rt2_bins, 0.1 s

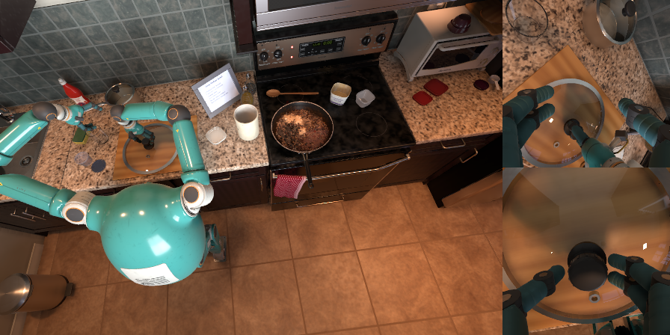R 453 92 78, 0 -2 -100, -13 -99 2, 49, tips 0 -34 145, 12 33 146, -12 33 147. L 495 251 256, 50 -16 -85, 64 -60 49, 74, tips 0 46 146, 12 -45 147, -12 -45 147. Base. Camera -285 -486 1124, 44 3 -90, -9 -99 -8

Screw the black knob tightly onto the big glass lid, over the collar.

0 128 128 128 128 128 173 155 128 128 128 128 128 128 128 128 128 128 128 128 128 128 128 104 128 128 128 128 128 128 128 128 128 128 128 128
